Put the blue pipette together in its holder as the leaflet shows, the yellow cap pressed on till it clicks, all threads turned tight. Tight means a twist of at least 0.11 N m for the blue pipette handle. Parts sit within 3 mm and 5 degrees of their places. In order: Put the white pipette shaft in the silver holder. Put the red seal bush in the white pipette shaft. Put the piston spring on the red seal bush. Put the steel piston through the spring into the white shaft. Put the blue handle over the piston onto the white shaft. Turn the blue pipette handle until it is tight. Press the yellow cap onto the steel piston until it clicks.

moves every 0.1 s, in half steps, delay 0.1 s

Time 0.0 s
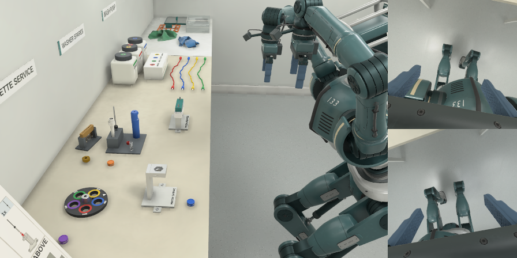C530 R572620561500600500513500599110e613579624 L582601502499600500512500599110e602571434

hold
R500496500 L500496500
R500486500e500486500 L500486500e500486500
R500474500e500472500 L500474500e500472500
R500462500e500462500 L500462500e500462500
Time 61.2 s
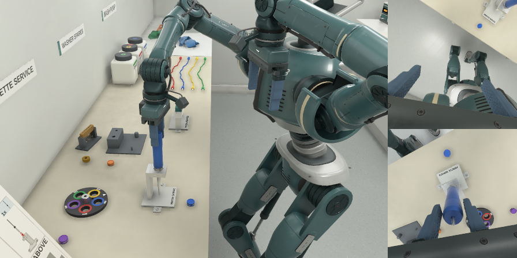C530 R476635467499600500496500400040e495560538 L542587438500600500476500597110e583551377

R500500500500382500500e488522511
R500500500500382500500
R500500500500382500500
R500500500500384500500
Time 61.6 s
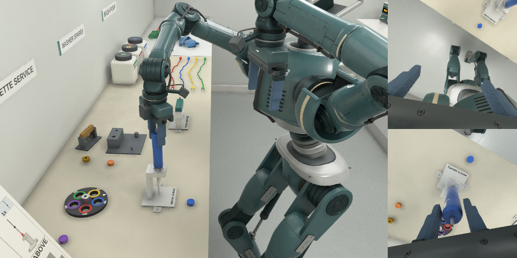C530 R476635467500600500574501433040e493565540 L542587438500600500476500597110e583551377

R500502500500382500500
R500500500500382500500e492518506
R500500500500382500500
R500500500500382500500
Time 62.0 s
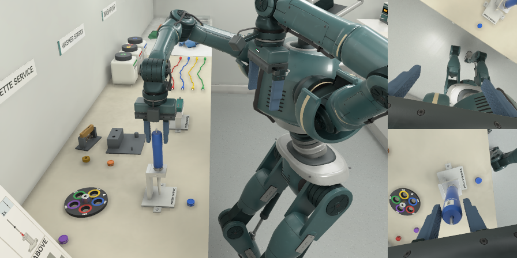C530 R476635467499600500599501512040e491569541 L542587438500600500476500597110e583551377

R500502500500382500500
R500500500500382500500e494516504
R500500500500382500500
R500500500500382500500
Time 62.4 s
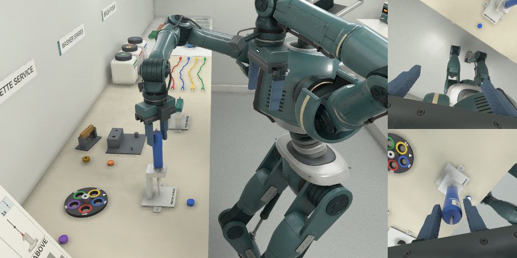C530 R476635467500600500555500584040e489573542 L542587438500600500476500597110e583551377

R500500500502382501500
R497500501502382501500
R500500500500382500500e497510501
R500500500500382500500
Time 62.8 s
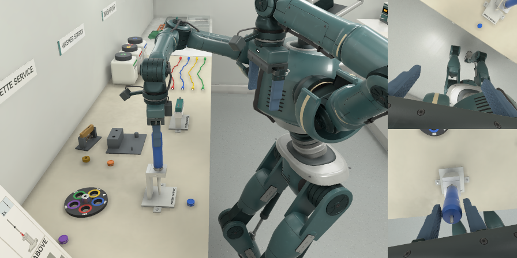C530 R476635467499600500471499596040e488577542 L542587438500600500476500597110e583551377

R500500500500386500500
R500502500500408500500
R500500500500436500487
R500500500502466501500
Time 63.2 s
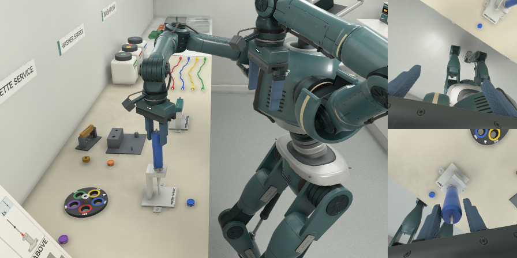C530 R476635467500600500414500551040e487579543 L542587438500600500476500597110e583551377

R500500500
hold
R500500500500500500500
R500500500500500500496
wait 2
